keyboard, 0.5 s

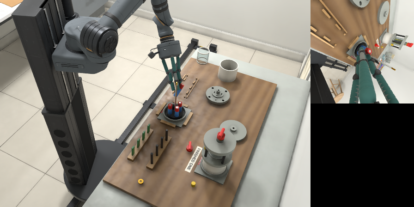R 96 957 1027, 21 75 -63, 88 -42 -21, 22. Base. Camera 1070, 0 72 70, 100 0 0

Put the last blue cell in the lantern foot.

> a9 r1 s23 i3 e33 l21 x3
